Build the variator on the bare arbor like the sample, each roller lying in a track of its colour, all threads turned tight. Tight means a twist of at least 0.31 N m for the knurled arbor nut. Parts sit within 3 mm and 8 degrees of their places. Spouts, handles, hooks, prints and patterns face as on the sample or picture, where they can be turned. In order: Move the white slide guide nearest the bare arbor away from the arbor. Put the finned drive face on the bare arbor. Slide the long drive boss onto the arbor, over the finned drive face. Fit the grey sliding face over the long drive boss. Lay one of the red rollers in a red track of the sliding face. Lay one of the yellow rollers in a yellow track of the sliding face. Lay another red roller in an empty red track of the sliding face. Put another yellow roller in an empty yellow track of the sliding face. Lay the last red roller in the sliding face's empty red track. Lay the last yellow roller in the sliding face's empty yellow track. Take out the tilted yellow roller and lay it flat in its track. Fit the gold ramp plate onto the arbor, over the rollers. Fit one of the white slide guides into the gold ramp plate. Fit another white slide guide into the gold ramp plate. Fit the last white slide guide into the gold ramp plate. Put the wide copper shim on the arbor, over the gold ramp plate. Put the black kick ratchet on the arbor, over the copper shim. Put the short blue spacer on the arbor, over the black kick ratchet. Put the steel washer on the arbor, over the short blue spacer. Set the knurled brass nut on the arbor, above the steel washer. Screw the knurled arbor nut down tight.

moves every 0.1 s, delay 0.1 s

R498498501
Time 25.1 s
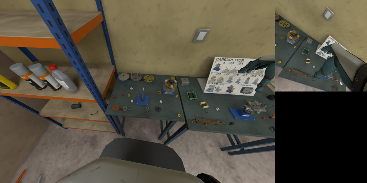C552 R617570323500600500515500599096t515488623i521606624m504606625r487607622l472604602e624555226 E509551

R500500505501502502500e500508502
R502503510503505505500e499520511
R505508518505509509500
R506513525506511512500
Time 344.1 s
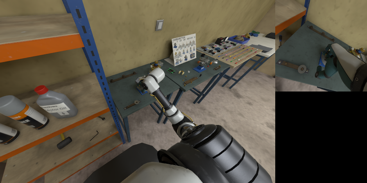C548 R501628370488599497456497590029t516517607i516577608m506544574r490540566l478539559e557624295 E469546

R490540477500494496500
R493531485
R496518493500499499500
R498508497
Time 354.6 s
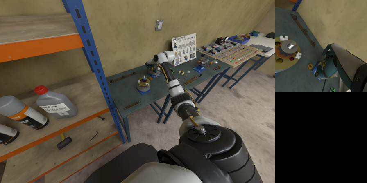C548 R528618425506595531424484564026t516518606i517575608m506543574r490540566l479539560e556600321 E469546

R514541529521487480500
R504549514521486479500
R496551499520486480500
R491549491518487483500
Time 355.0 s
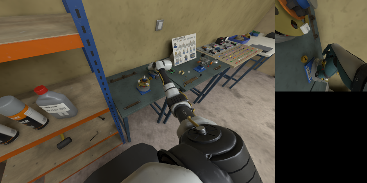C548 R533634436521580557411491545026t516518606i517575608m506543574r490540566l479539560e551603321 E469546

R491539491514490487500
R494530494509493491500
R497517498505496495500
hold
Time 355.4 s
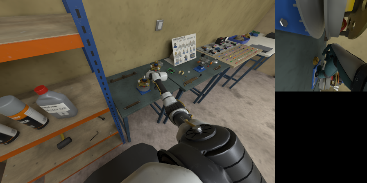C548 R531648435524565572406499533026t516518606i517575608m506543574r490540566l479539560e549611314 E469546

R499501499
hold
hold
R501501503
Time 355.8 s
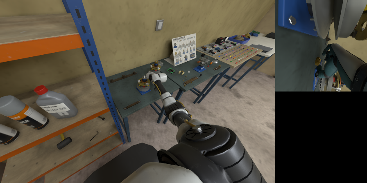C548 R531649435524564573405500532026t516518606i517575608m506543574r490540566l479539560e548612314 E469546

R502505508500501500500
R503507511
R503507510
R503503506
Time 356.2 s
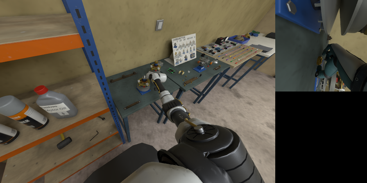C548 R532652438525564572405500533026t516518606i517575608m506543574r490540566l479539560e546609317 E469546

R501500501
hold
hold
hold
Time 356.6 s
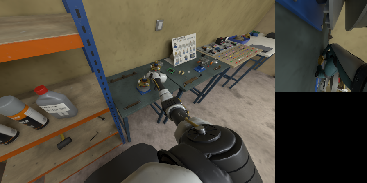C548 R532653439525564572405500533026t516518606i517575608m506543574r490540566l479539560e544607319 E469546

Rt500505500i500495500
hold
Ri500495500
Rt501502500i501495500
Ri501495500
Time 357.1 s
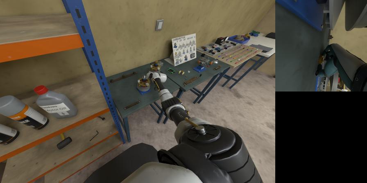C548 R532653439525564572406500533019t516523606i517570608m506543574r490540566l479539560e544607319 E469546

Rt500497500i500499500
Rt499499499i500499499m500500499r500500499l500500499
Rt500503499i501497498m500500497r500500497l500500497
Rt500505499i501495498l501500497
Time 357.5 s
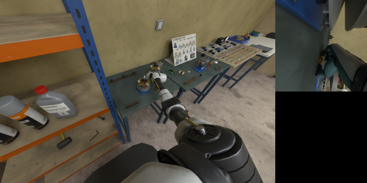C548 R532653439525564572406500533020t517521606i517568608m506543574r490540566l479539560e544607319 E469546

Rm500500497r500500497
R500494498t501505499i501493498m500500497r500500497l501501497
R500488497499500501500m500500497
R503482493495501504500t500505498i501493498m500500497r499500497
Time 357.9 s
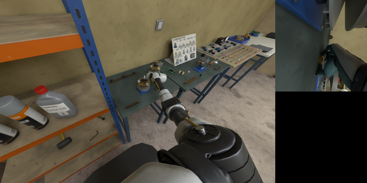C548 R532653439525565572406500533017t517524606i518567607m506543570r491540562l479539556e544607319 E469546

R508477488489502510500m500500497r499500497l500500498
R513477481483503515500
R517478476479504519500m500500497r500501497l500500498
R518481472476505520500
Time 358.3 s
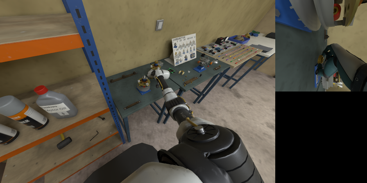C548 R535647435519575563407494535016t517525606i518567608m506544567r490540559l479540553e551606319 E469546

R519484471475507520500
R517488469474508520500m500501498r500501499l500501499
R517491468474509520500
R517494467474509519500
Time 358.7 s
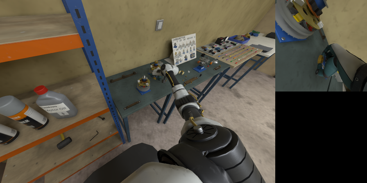C548 R540643424501594535413483547016t517525606i518568608m506544564r490541557l479540552e562601318 E469546

R516496467474510518500m500501499r500501499l500501499
R514499468474510518500
R513501468474511518500
R513505468474512517500
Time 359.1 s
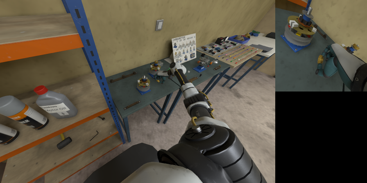C548 R546642411480598504425482563017t517525606i518568608m506545563r490542556l478542551e572596316 E469546

R512508467474512516500
R510512467475512516500
R509515469477512515500
R507517474481510511500
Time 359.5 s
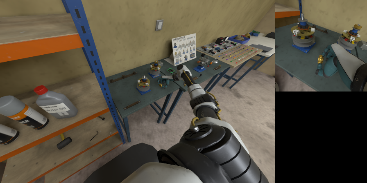C548 R549645399457587477439491579017t517525606i518568608m506545563r490542556l478542551e578594313 E469546

R505516482488506507500
R501511490494503503500
R499505495
hold
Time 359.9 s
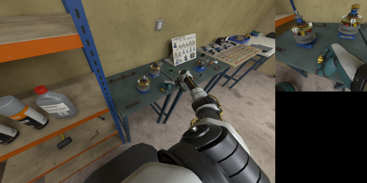C548 R551652391445576466448500585017t517525606i518568608m506545563r490542556l478542551e579595311 E469546

R499498498500500500500
hold
hold
R500499499
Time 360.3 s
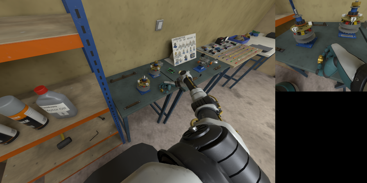C548 R551652391444576466448500586017t517525606i518568608m506545563r490542556l478542551e579595311 E469546

R500500499
R500500498
hold
hold
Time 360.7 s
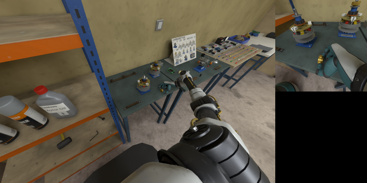C548 R551653391445576466448500585017t517525606i518568608m506545563r490542556l478542551e578595312 E469546

hold
R499498498500500501500t500503499i501494498
Rt500501500i500498500
R499498498499500501500t500499500i500501500
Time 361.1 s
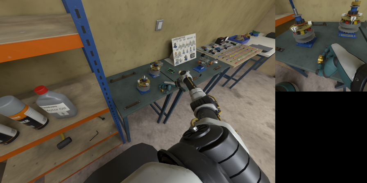C548 R551653391444576466448500585017t517525606i518568608m506545563r490542556l478542551e578595312 E469546

Rt500496500i500503499
Rt499494501i500504499
Rt498493500i499507499m500499505r500500503l500498504
Rt499497500i499505500m500498507r500499504l500499503
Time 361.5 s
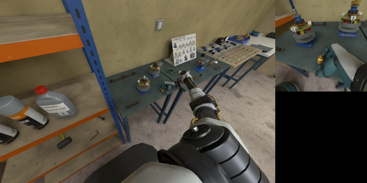C548 R551653391444575465448501585023t517520607i517572608m506545563r490542556l478542551e577595313 E469546

Ri499502500m500499508r500498507l501498506
Rm500500506r500500504
R499496498503501497500t500501500m500500505r500500504l500500503
R499495498506501490500r500500502l500500503
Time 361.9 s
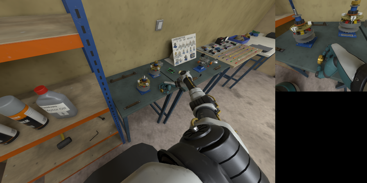C548 R551653391444575465448501585026t516518607i516575608m506544572r490541562l479539557e577595313 E469546

R499493498510501483500
R499491497513501477500r500500502
R498491497516500474500r500500502
R497492497517500472500
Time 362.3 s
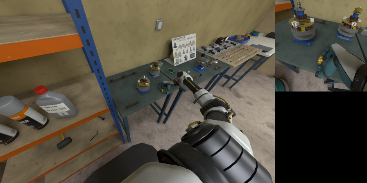C548 R552651392463590477449501586025t516519607i516575608m506544574r490541565l479539559e587593305 E469546

R496493497517500472500r500499501
R496494498517500472500
R496496498517500472500
R497498498517500472500
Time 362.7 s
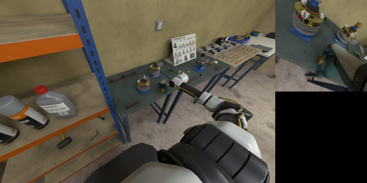C548 R552650392498600498449500586025t516519607i516575608m506544574r490540566l479539559e595589298 E469546

R497499498517500471500
R498499499518500470500
R497500499519500468500
R497502499519500467500
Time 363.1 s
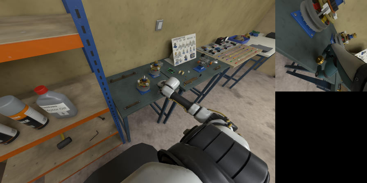C548 R553650392534592521449500586025t516519607i516575608m506544574r490540566l479539559e588604292 E469546

R497503498519500467500
R498504498516500471500
R499504498513500476500
R500502500508500485500
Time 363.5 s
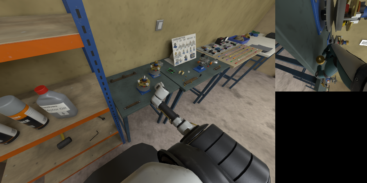C548 R553650392565565539449500586025t516519607i516575608m506544574r490540566l479539559e571623283 E469546

hold
R500499500
hold
hold
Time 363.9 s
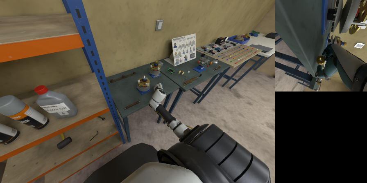C548 R554650393571557542449500586025t516519607i516575608m506544574r490540566l479539559e565626281 E469546

hold
hold
R499499500
hold
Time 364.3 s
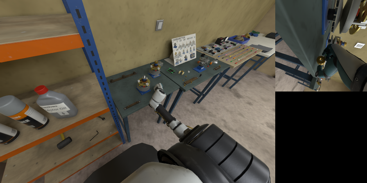C548 R554650393571557542449500586025t516519607i516575608m506544574r490540566l479539559e565627281 E469546

hold
hold
hold
R499498499500504500500
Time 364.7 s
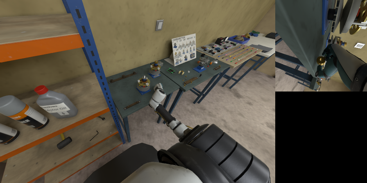C548 R553651393571557542449500586025t516519607i516575608m506544574r490540566l479539559e565627281 E469546

R499498500500508500500
R499498500500511500500
R499498500500510500500
R499498499500507500500
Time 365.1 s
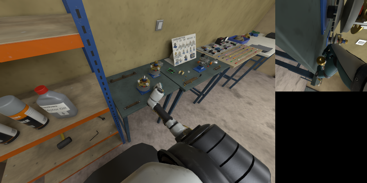C548 R554651393575557534458500591025t516519607i516575608m506544574r490540566l479539559e561628282 E469546

hold
hold
hold
Rt501504500i501495500
hold
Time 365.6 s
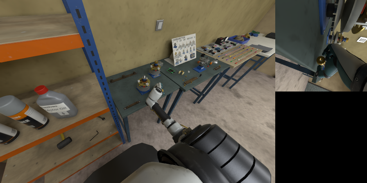C548 R554650392576557531462500593025t516519607i516575608m506544574r490540566l479539559e558629283 E469546

Ri501495500
Ri500495500
Ri500495500
Rt500501500i499500500
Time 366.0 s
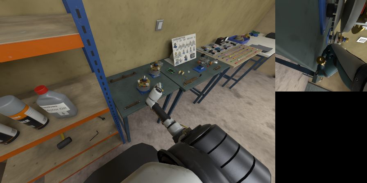C548 R554650392576557531462500593019t517523607i517569608m506544574r490540566l479539559e558629283 E469546

Rt500501499i500499499r500500499
Rt500504498i501497498m500500497r500500497l500500498
R500497500t500505498i501494498l501500497
R499491500m500500497r500500497
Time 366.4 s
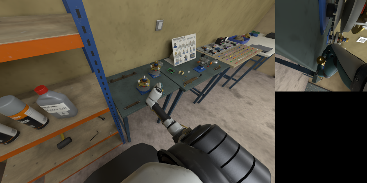C548 R554650392576557531462500593018t517523606i517568607m506544573r491540565l479539559e558629283 E469546

R498483500499500501500t500506498i501493498m500500497r500500497l501501498
R494471502495499505500m500500497l500500498
R490462505490499509500m500500497r500500497l500500498
R483454509483498515500m500500497l500500498
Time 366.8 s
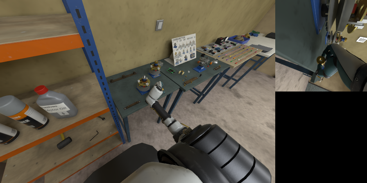C548 R553646393575560530462501592017t517524607i517568607m506544569r491540562l479540556e559627285 E469546

R478452511478497520500m500500497r499500497l500501498
R475452513476495523500
R474456513475495523500m500500497r500501498l500501498
R474460513475494524500
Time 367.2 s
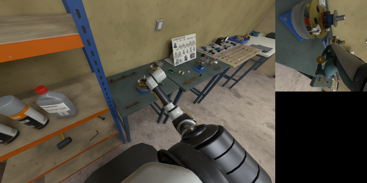C548 R545630396557581514457515589017t517524607i517568607m506544566r490540559l479541553e559618303 E469546

R473463512476493525500
R473465510478492526500m500501499r499501499l500501499
R471467507480490527500
R470470504481489527500
